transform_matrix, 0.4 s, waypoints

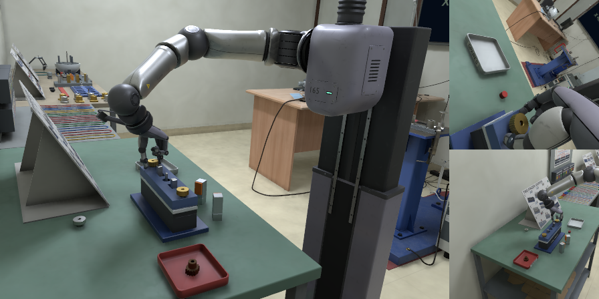R 464 -249 105, 0 1 -100, -96 -27 -1, 20, tips 12 17 104, 13 62 105, 5 36 62, -8 34 55. Base. Camera 886 547 436, -61 -73 -31, -78 63 5
matrix: 0.269 -0.963 0.005 0.464 -0.963 -0.269 0.006 -0.249 -0.004 -0.006 -1.000 0.105; gripper: 0.020; thumb: 0.012 0.017 0.104; index: 0.013 0.062 0.105; middle: 0.005 0.036 0.062; ring: -0.008 0.034 0.055
base: 0.000 0.000 0.000

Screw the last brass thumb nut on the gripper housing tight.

matrix: 0.965 -0.262 -0.004 0.463 -0.262 -0.965 0.002 -0.250 -0.004 -0.001 -1.000 0.105; gripper: 0.019; index: 0.013 0.061 0.105; middle: 0.005 0.036 0.063; ring: -0.008 0.034 0.056
